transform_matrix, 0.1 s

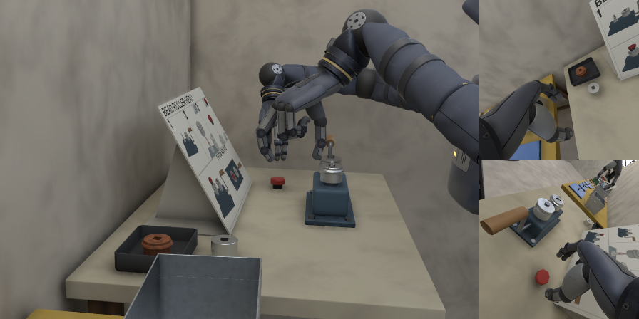R 532 -230 901, 0 0 -100, -15 99 0, 70, tips 15 5 124, 23 89 126, 7 89 125, -10 40 66, -22 39 59. L 482 329 1021, 0 0 -100, -97 -24 0, 64, tips 15 -7 124, 23 -86 126, 6 -87 126, -10 -41 66, -21 -39 60. Camera 465 1237 1215, 11 -97 -22, -99 -12 2
right matrix: -0.989 -0.150 -0.004 0.532 -0.150 0.989 0.001 -0.230 0.003 0.002 -1.000 0.901; gripper: 0.070; thumb: 0.015 0.005 0.124; index: 0.023 0.089 0.126; middle: 0.007 0.089 0.125; ring: -0.010 0.040 0.066; little: -0.022 0.039 0.059
left matrix: 0.244 -0.970 0.001 0.482 -0.970 -0.244 0.004 0.329 -0.004 -0.002 -1.000 1.021; gripper: 0.064; thumb: 0.015 -0.007 0.124; index: 0.023 -0.086 0.126; middle: 0.006 -0.087 0.126; ring: -0.010 -0.041 0.066; little: -0.021 -0.039 0.060

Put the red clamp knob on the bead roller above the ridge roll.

right matrix: -0.989 -0.148 0.001 0.532 -0.148 0.989 -0.001 -0.230 -0.001 -0.001 -1.000 0.882; thumb: 0.015 0.004 0.124; index: 0.023 0.089 0.125; middle: 0.006 0.090 0.125
left matrix: 0.242 -0.970 0.000 0.482 -0.970 -0.242 0.004 0.329 -0.003 -0.001 -1.000 1.022; index: 0.024 -0.086 0.126; little: -0.021 -0.039 0.059
